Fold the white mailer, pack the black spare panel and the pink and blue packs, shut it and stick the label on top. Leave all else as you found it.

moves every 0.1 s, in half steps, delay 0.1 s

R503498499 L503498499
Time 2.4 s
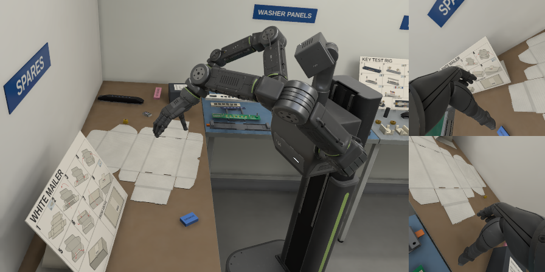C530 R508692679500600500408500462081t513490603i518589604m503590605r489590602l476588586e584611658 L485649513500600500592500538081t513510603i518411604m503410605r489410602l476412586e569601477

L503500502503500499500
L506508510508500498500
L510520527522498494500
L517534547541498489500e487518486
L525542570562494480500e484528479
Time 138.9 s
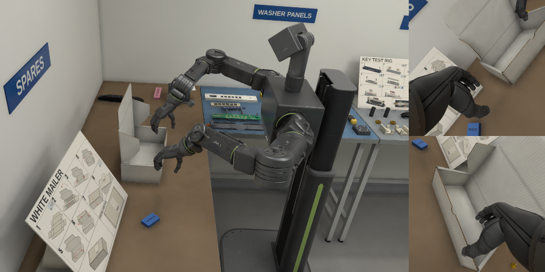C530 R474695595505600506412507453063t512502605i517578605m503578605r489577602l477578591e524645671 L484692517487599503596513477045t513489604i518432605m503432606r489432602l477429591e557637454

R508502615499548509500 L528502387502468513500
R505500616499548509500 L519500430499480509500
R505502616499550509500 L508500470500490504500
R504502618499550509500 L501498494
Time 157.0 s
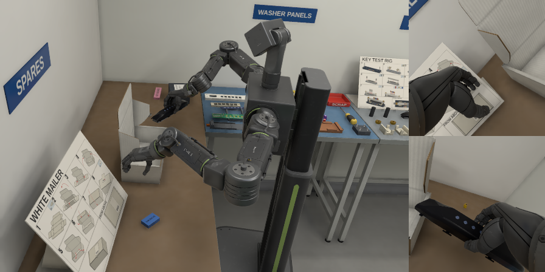C530 R475695637474596489415483550036t513512605i518561605m503561605r490562602l478562592e541642699 L457692515480598504596521482045t513489604i518432605m503432606r489432602l477429591e537650451

R474500361500466500500e392444410
R473498362499466502500e403460407
R473500362499464502500e412480408
R473498362497464501500e423490409
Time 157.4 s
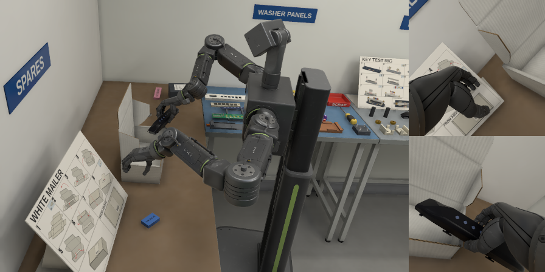C530 R470695614477596484407483532036t513512605i518561605m503561605r490562602l478562592e522633684 L457692515480598504596521482045t513489604i518432605m503432606r489432602l477429591e538650451

R473498362499464502500e429496406
R473498362500466500500e436500403
R474498361500466500500e443502403
R475498368497468501500e452506408
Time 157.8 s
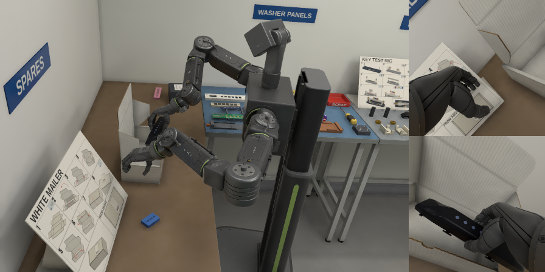C530 R465696590481596480402483513036t513512605i518561605m503561605r490562602l478562592e509631669 L457692515480598504596521482045t513489604i518432605m503432606r489432602l477429591e538650451

R482498407497476501500
hold
R498496487
hold
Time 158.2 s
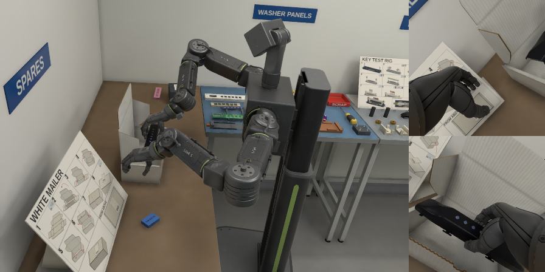C530 R462696575484596478401484500036t513512605i518561605m503561605r490562602l478562592e503632656 L457692514480598504596521482045t513489604i518432605m503432606r489432602l477429591e538650451

hold
hold
hold
hold
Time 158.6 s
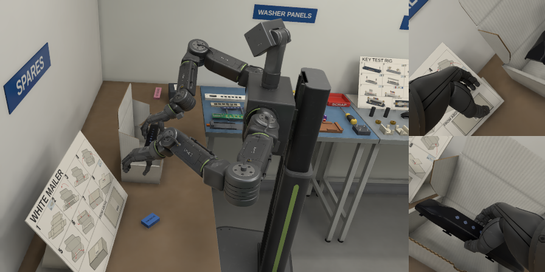C530 R462696575484596477401483500036t513512605i518561605m503561605r490562602l478562592e503632656 L457692515480598504596521482045t513489604i518432605m503432606r489432602l477429591e538650451

R501498505
hold
R501498505
hold
hold
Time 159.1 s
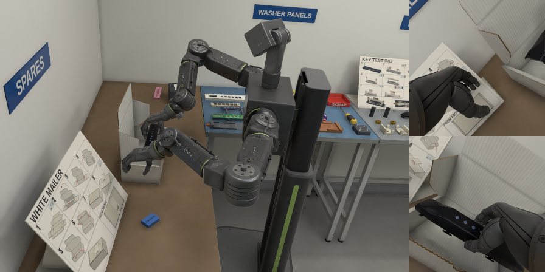C530 R462695576484596477401483500036t513512605i518561605m503561605r490562602l478562592e503632657 L457692514480598504596521482045t513489604i518432605m503432606r489432602l477429591e538650451

hold
R481526501500500504500
R461554500499502509500
R446578501498502511500e481562477
R444584500498502511500
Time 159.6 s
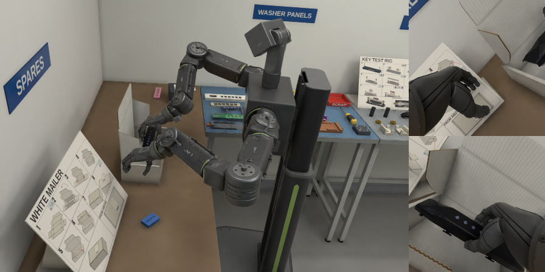C530 R458701576481596477402481501036t513512605i518561605m503561605r490562602l478562592e502635656 L457692514480598504596521482045t513489604i518432605m503432606r489432602l477429591e538650451

R457586503499502509500
R471582502
R486568504e492552486
R495552501e494538490
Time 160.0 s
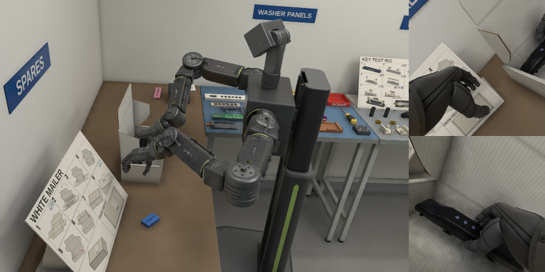C530 R451715576477595477403477502036t513512605i518561605m503561605r490562602l478562592e499646653 L457692514480598504596521482045t513489604i518432605m503432606r489432602l477429591e538650451

R499530502e498520492
R502514501t499531491l499499500
hold
hold
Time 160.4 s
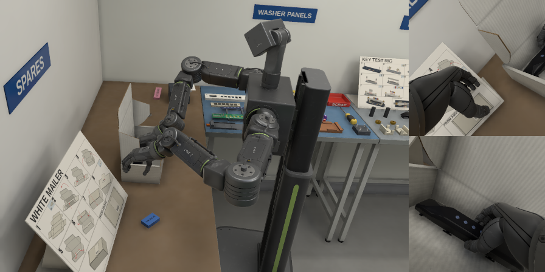C530 R450720576477595477403476502036t513512605i518561605m503561605r490562602l477562592e499650652 L457692514480598504596521482045t513489604i518432605m503432606r489432602l477429591e538650451

hold
Rt499516497i500492498m500495498r500498500l500499500
Rt500501500i500499500m500499500r500499500l501500500
Rt500499500i500501500m500501500r500501500l500501500
Rt500499500i500502500m500502500r500502500l500502500
Rt500499500i500502500m500502500r500503500l499503500
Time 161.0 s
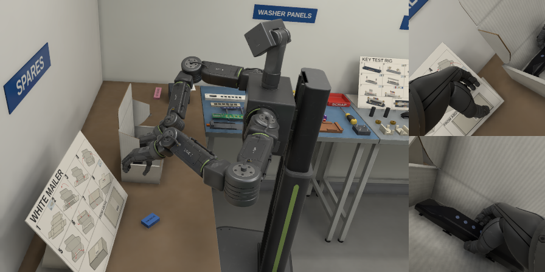C530 R450720576477595477403476502039t514511605i518562605m503562605r490562602l477563592e499650651 L457692514480598504596521482045t513489604i518432605m503432606r489432602l477429591e538650451

Rt499498500i500502500m500503500r500503500l500503500
Rt499497500i500504500m500505500r500504500l500505500
Rt499500500
R503486502i500502500l500503500
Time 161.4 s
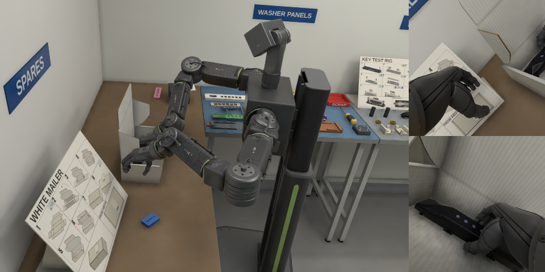C530 R450720576477595477403476502044t513509605i518566605m503566605r490566602l477567592e499650651 L457692514480598504596521482045t513489604i518432605m503432606r489432602l477429591e538650451

R503464502t500502500
R511440502t500502500
R520420502m501500500e507444511
R531408502m500499500e511434513
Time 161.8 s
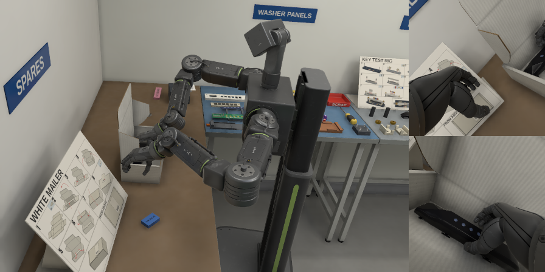C530 R450716576476595477403476502046t513510605i518568605m503569605r489568602l477570592e499648653 L457692514480598504596521482045t513489604i518432605m503432606r489432602l477429591e538650451

R538400501m500499500e514428515
R536416502e514444515
R524446502e509464508
hold
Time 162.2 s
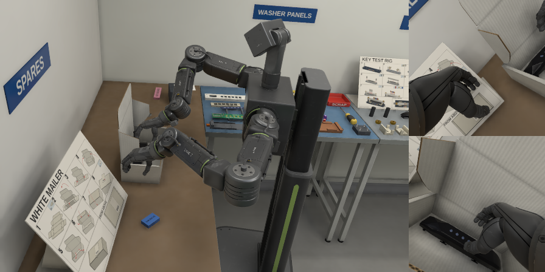C530 R456700576476594477403476502045t513510605i518568605m503568605r489568602l477570592e501637655 L457692514480598504596521482045t513489604i518432605m503432606r489432602l477429591e538650451

hold
hold
hold
R538492526t500498500i500503500m500503500r500503500l500503500
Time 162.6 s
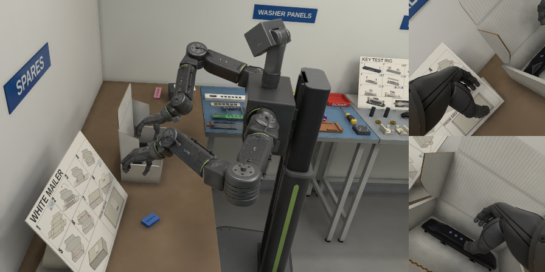C530 R457698576477595477403476502045t513510605i518568605m503568605r489568602l477570592e502635656 L457692514480598504596521482045t513489604i518432605m503432606r489432602l477429591e538650451

R570486554t500495500i500505500m500505500r500505500l500505500
R590484584503500499500r500505500e543482582
R585486602506500497500t500497500e555480594
R555492617510500494500e567478596
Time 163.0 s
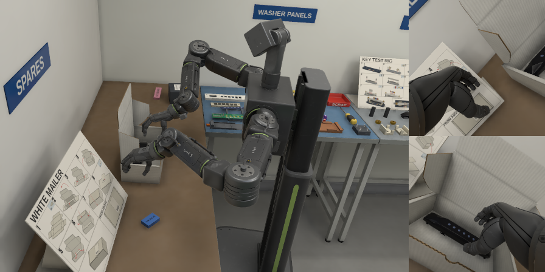C530 R463696580476594477403476502051t513508605i518571606m503571605r489571602l477574592e505634663 L457692514480598504596521482045t513489604i518432605m503432606r489432602l477429591e538650451

R525498625513500494500e577482599
R500502632516502493500e583488596
R487504635517502491500e587494589
R482504635517502491500
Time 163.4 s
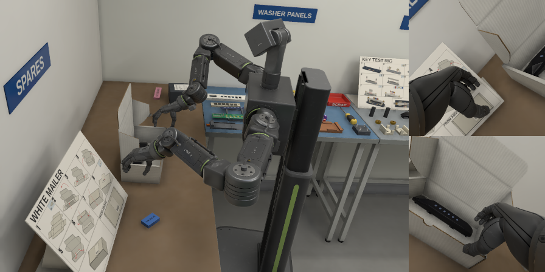C530 R472695599479596482402478501054t513506605i518572605m503573605r489573602l477575592e517631679 L457692514480598504596521482045t513489604i518432605m503432606r489432602l477429591e538650451

R481506634517502491500e586520575
R479506633517502494500e585534569
R478506635517502494500e582542561
R478506635517502494500e578538552
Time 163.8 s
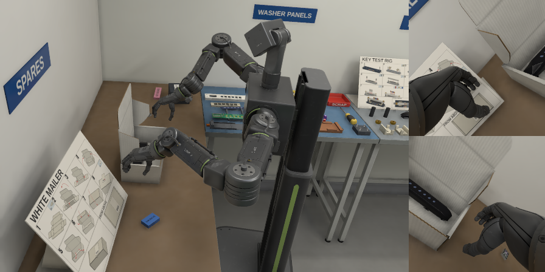C530 R469697625484598493401484500054t513506605i518572605m503573605r489573602l477575592e532633692 L457692515480598504596521482045t513489604i518432605m503432606r489432602l477429591e538650451

R479506633518502492500e572538544
R479506633518502492500e563530534
R479506633518502492500e553520524
R479506633516502493500e546514517
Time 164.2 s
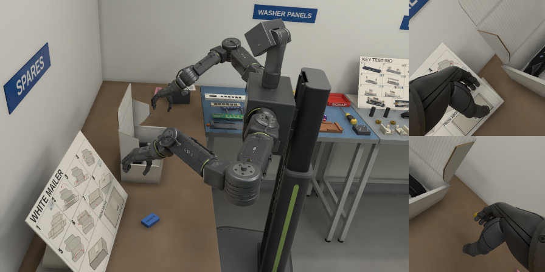C530 R465698647488599502401488499054t513506605i518572605m503573605r489573602l477575592e545640700 L457692515480598504596521482045t513489604i518432605m503432606r489432602l477429591e538650451

R480506631517502494500e538522515
R479504633517502494500
R481506634518502492500
R479506633518502492500
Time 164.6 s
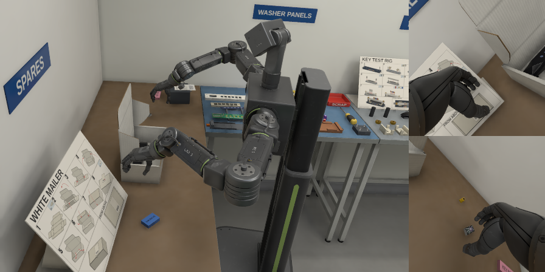C530 R462699670493599511400493499054t513506605i518572605m503573605r489573602l477575592e553643703 L457692515480598504596521482045t513489604i518432605m503432606r489432602l477429591e538650451

R480506631517500494500
R478504630517500494500
R480504631517502494500
R479506633517502494500e481494493
